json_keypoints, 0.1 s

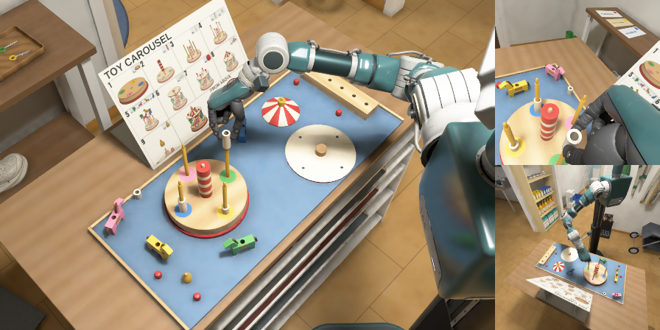R 425 -386 223, -1 38 -93, 100 -7 -4, 6, tips 15 31 124, 16 59 126, 6 44 69, -10 41 61, -21 40 55. Base. Camera 392 365 1193, -1 -56 -83, -100 2 1
{"arm": {"points": [425.7, -430.7, 334.6, 412.1, -384.6, 223.9, 437.7, -386.5, 222.9], "thumb": [15.1, 30.8, 124.2], "index": [15.7, 59.4, 125.7], "middle": [5.9, 43.6, 69.1], "ring": [-10.0, 41.3, 60.8], "little": [-21.5, 40.2, 55.4]}, "base": [0.0, 0.0, 0.000]}

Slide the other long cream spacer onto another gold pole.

{"arm": {"points": [425.9, -431.0, 319.8, 414.9, -385.0, 209.0, 434.9, -386.5, 208.3], "thumb": [16.0, 37.0, 122.6], "index": [16.6, 53.5, 123.9], "middle": [5.8, 43.3, 69.2], "ring": [-10.1, 40.6, 61.3], "little": [-21.1, 40.3, 55.5]}, "base": [0.1, -0.1, 0.000]}
